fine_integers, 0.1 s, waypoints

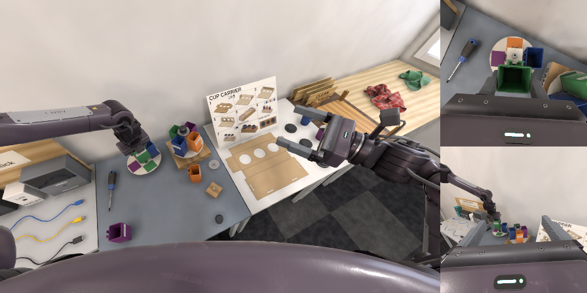R 401 -175 495, 55 83 -7, 83 -55 4, 110. L 551 362 183, 29 29 -91, 71 -70 0, 55. Base. Camera 128 -1 792, 58 -1 -81, -1 -100 0
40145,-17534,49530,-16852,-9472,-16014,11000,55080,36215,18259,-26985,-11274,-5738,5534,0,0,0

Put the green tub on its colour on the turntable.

40133,-17513,49534,-16843,-9475,-16025,11000,55028,36170,17780,-26974,-11337,-5711,4230,-71,61,2
